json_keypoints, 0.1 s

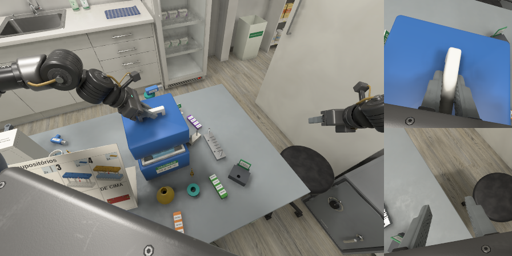R 647 -279 304, 54 20 -81, 35 -94 0, 50. L 484 303 303, 42 -47 -78, -75 -66 0, 18. Base. Head 19 52. Camera 121 25 771, 58 20 -79, 32 -95 0
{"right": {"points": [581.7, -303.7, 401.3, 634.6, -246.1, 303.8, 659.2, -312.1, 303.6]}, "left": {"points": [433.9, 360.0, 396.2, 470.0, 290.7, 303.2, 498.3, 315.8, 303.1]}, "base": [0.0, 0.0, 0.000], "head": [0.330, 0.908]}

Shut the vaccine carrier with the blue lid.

{"right": {"points": [581.6, -303.9, 401.3, 634.6, -246.4, 303.7, 659.1, -312.4, 303.5]}, "left": {"points": [433.2, 359.0, 370.8, 474.8, 295.9, 277.1, 490.2, 309.3, 277.1]}}
